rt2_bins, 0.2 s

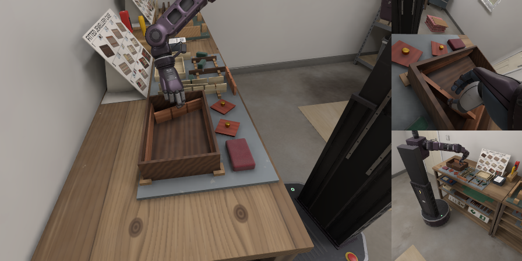R 473 -338 938, 1 -13 -99, -4 99 -13, 17, tips 13 25 104, 20 54 106, 6 54 105, -8 34 55, -18 33 50. Base. Camera 594 214 1319, -22 -70 -68, -93 36 -7

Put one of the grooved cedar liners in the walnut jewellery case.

0 128 132 128 115 126 152 229 128 131 128 128 123 128 128 124 128 128 128 128 128 128 128 128 128 128
